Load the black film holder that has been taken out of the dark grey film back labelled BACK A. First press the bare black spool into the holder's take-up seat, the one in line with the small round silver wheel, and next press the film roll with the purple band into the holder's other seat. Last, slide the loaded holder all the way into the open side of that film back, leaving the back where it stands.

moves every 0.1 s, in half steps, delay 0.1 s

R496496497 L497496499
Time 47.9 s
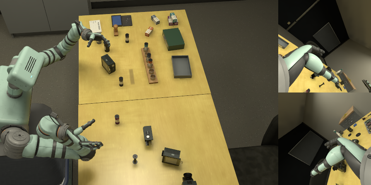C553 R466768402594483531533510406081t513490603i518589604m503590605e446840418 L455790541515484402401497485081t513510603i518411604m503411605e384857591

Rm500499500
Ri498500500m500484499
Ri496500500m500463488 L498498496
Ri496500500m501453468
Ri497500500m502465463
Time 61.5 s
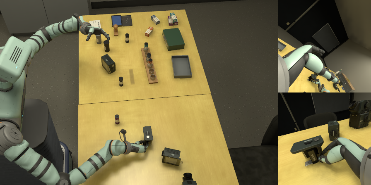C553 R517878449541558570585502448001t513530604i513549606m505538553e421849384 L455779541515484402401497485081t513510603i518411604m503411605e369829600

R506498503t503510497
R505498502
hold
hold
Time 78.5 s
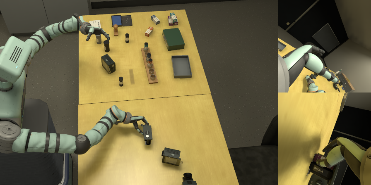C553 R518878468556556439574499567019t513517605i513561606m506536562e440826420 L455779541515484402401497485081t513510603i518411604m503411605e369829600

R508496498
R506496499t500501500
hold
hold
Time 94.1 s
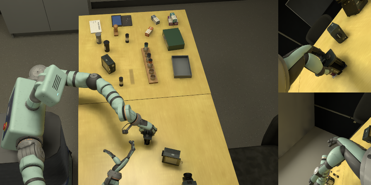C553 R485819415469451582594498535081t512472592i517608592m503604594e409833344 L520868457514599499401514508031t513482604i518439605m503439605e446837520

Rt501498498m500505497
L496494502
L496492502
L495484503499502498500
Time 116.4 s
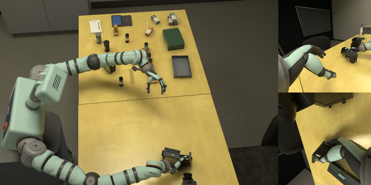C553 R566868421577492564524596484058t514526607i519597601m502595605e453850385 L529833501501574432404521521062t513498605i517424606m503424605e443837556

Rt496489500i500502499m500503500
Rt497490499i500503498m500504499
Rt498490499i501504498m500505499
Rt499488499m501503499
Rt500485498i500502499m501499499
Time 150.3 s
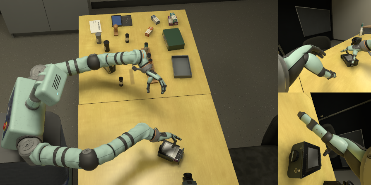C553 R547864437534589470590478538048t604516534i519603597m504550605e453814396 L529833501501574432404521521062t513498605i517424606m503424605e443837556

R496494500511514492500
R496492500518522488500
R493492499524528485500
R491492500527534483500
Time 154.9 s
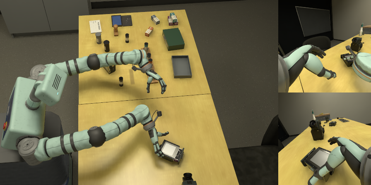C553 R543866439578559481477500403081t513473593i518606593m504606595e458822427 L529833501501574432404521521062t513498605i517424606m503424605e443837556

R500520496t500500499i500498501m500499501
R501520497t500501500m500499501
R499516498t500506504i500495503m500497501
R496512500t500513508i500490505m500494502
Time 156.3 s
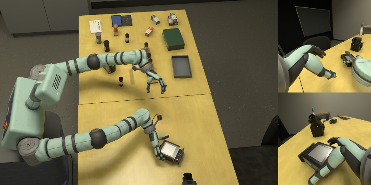C553 R544873439579559482478501403081t513474594i518604594m504604596e458826427 L529833501501574432404521521062t513498605i517424606m503424605e443837556

Rt500510506i500488508m500488508
Rt500509505i500488507m500487506
Rt500507504i500488506m500487504
Rt500505503i500492503m500488502
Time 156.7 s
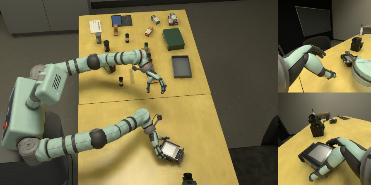C553 R544873439579559482478500403081t513483600i518594602m504593603e458826427 L529833501501574432404521521062t513498605i517424606m503424605e443837556

Rt500502501i500499500m500502500
Rt500501499i500497501m500502500
Rt500509501i500492502m500499500
Rt500514503i499487503m500494501
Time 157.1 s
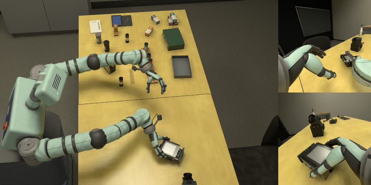C553 R544873439579559482478500403081t513487602i518589604m504589605e458826427 L529833501501574432404521521062t513498605i517424606m503424605e443837556

hold
Rt500516503i499482503m500490500
Rt500518503
Rt499519503m500491500
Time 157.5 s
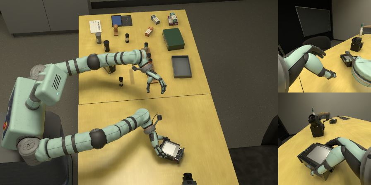C553 R544873439579559482477501403081t514491603i518586605m504585605e458826427 L529833501501574432404521521062t513498605i517424606m503424605e443837556

hold
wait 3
R497498499499496498500
R496498497499492498500
R496496497500488500500e500492488
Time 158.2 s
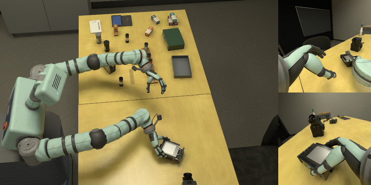C553 R544873439579558483479500402081t514490603i518586605m504585605e458826426 L529833501501574432404521521062t513498605i517424606m503424605e443837556

R495496496500484500500
R495498496498480501500
R494498494498478501500t496518503i500483503
R496498493500478500500
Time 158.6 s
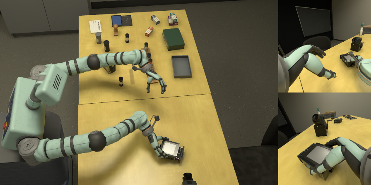C553 R544873439581559494493500400081t516491603i517586605m503585605e458821418 L529833501501574432404521521062t513498605i517424606m503424605e443837556

R497498495500478500500t494519502
R497498495500480500500
R497498495498482501500
R497498495498486501500
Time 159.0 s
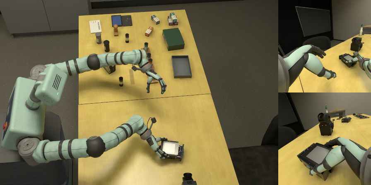C553 R544873438581558507508501400081t516490603i518586605m503584605e457819411 L529833501501574432404521521062t513498605i517424606m503424605e443838556

R498498496500492500500t492518502
R498498496499496498500
R498498496497498499500
hold
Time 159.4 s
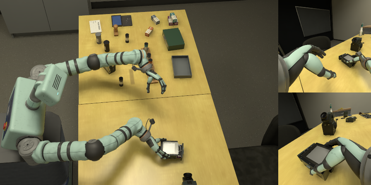C553 R543873438580558512514501401081t516490603i518586605m503584605e457818408 L529833501501574432404521521062t513498605i517424606m503424605e443838556

hold
R497496499500500500500t491518502i500484503m501492501
hold
hold
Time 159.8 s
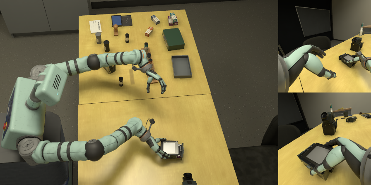C553 R544873438580559512514501401081t514490603i518586605m504585605e457818408 L529833501501574432404521521062t513498605i517424606m503424605e443838556

hold
Rt496510502i500490502m500495500
Rt500502500i500499500m500499500
Rt501500500i500501500m500501500
Rt500499500i500502500m500502500
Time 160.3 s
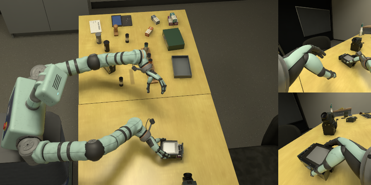C553 R543873438580559512514501401081t514489603i519586605m504585606e457818408 L529833501501574432404521521062t513498605i517424606m503424605e443838556

Rt499498500i500501500m500502500
Ri500501500m500503500
Rt499495498i499507496m500507497
Rt499489494i499514491m500512494
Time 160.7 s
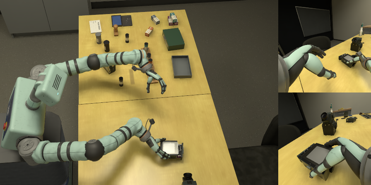C553 R543873438580559512514501401081t514486602i519588605m504588606e457818408 L529833501501574432404521521062t513498605i517424606m503424605e443837556

Rt499488492i499516489m499511493
Rt500493495i500509493m499509494
Rt499499498i500503498
hold
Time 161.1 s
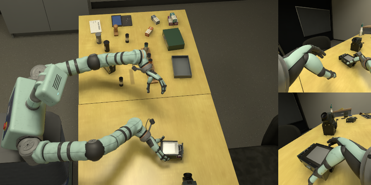C553 R544873438580559512514501401081t513475596i518603595m503601598e457818408 L529833501501574432404521521062t513498605i517424606m503424605e443837556

R497498499t500501500m500501500
hold
hold
hold
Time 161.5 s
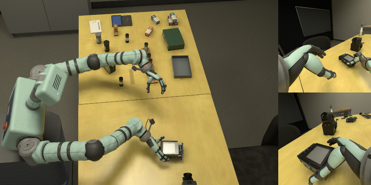C553 R543873438580559512514501401081t513476596i518602596m503603597e457818408 L529833501501574432404521521062t513498605i517424606m503424605e443837556

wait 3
R497498499496504502500
R498498501494508506500
R497498504493510508500
R497498504491514509500
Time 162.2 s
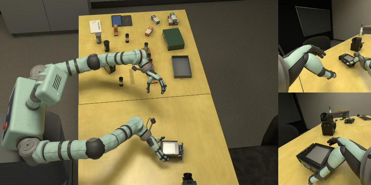C553 R544873438579561507510498401081t513476596i518602596m503603597e457818411 L529833501501574432404521521062t513498605i517424606m503424605e443837556

R498498505492514511500
R498498505492514511500
R497498504491514512500
R499498503491514509500
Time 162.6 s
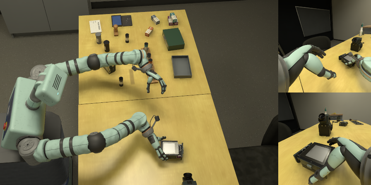C553 R544874439572569493499491400081t513476596i518602596m503603597e458821421 L529833501501574432404521521062t513498605i517424606m503424605e443837556

R498498501494510506500
R496498500497506504500
hold
hold
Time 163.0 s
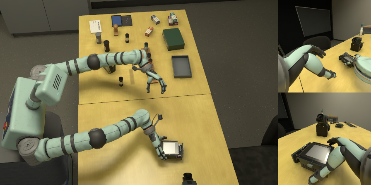C553 R544874439569571487494489401081t513476596i518602596m503603597e458823425 L529833501501574432404521521062t513498605i517424606m503424605e443837556

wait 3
R499498498
hold
hold
R495496498498500501500t500501501i500497502m500498502
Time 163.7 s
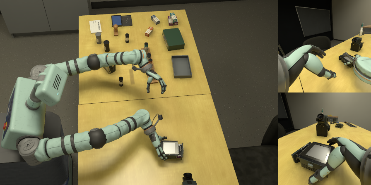C553 R544874439569571487494489401081t513476596i518602596m503603597e458823426 L529833501501574432404521521062t513498605i517424606m503424605e443838556

R493496499t500506504i500492505m500492505
R493496499498502501500t500512507i500487508m500487508
Ri500488507m500487506
R496498497500500500500i500486504m500487503
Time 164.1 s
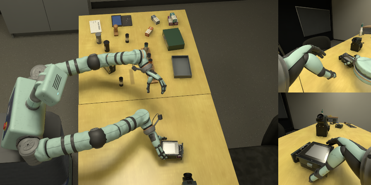C553 R543874439569571486493487401081t513484601i518593602m503593604e458823426 L529833501501574432404521521062t513498605i517424606m503424605e443837556

Ri500498501m500494501
Rt500503501m500501500
Rt500512503i500496501m500499500
Rt500519504i499488503m500495500
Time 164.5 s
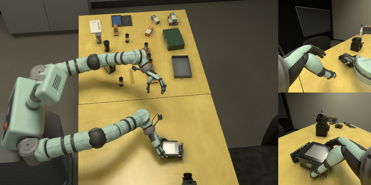C553 R543874439569571486493487401081t513487602i518591603m503588605e458823426 L529833501501574432404521521062t513498605i517424606m503424605e443838556

Rt500522504i499484504m500491501
Rt500518503m500491501
Rt500519503i499481504m500487500
hold
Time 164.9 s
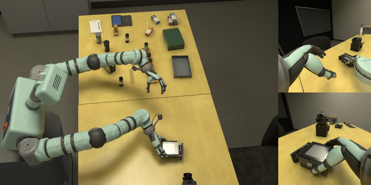C553 R543874439569571486493487401081t513494604i518590604m503588605e458823426 L529833501501574432404521521062t513498605i517424606m503424605e443838556

R499498498t499519503
hold
R497498499
R496496497503500501500
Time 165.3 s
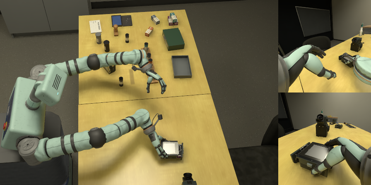C553 R543874439569571486493487401081t513492604i518589604m503587605e458823426 L529833501501574432404521521062t513498605i517424606m503424605e443838556

R497494495504500500500
R497494495509500500500
R497492495512500500500
R496492493514500501500
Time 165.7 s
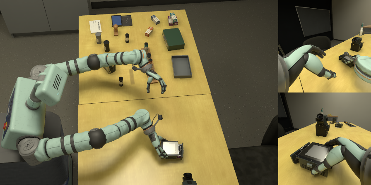C553 R543874438568572489493492401081t512492604i518589604m503587605e458822424 L529833501501574432404521521062t513498605i517424606m503424605e443838556

R497492490516498500500
R497490490516498500500
R496488489519500501500
R496490489522500502500
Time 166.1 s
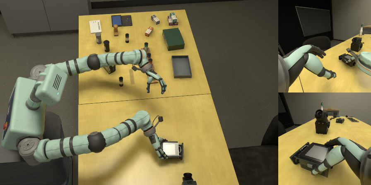C553 R543873437568573498494504400081t512492604i518589604m502587605e458820417 L529833501501574432404521521062t513498605i517424606m503424605e443838556

R498490488523500501500
R497490486523500501500t502520503i498482504m502488501
R497488486523498501500
R495490487523498501500
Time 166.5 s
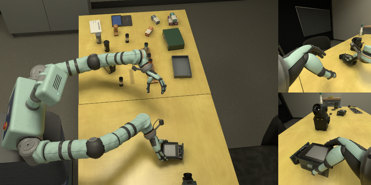C553 R543872435568573511494521402081t512493604i518589604m503587605e457819408 L529833501501574432404521521062t513498605i517424606m503424605e443838556

R495490487523500501500
R496494489521500500500t500517503m502485500
R496494489521500500500i497489502m502484500
R497494490519500501500
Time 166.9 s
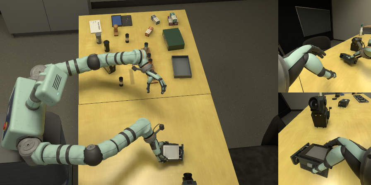C553 R543871433568570522494535407078t513495605i519583606m502588606e456819402 L529833501501574432404521521062t513498605i517424606m503424605e443837556

R498496492514498501500m502487500
R496496493509500500500
R497496495506500499500t500517503m503485501
hold
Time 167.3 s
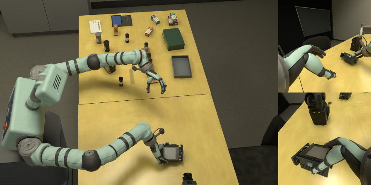C553 R543870431568567529494545411079t512495605i519583606m502589605e455819397 L529833501501574432404521521062t513498605i517424606m503424605e443837556

Rm503483500
R496498502501500502500
hold
R497496499m503484500
R497496499504500500500
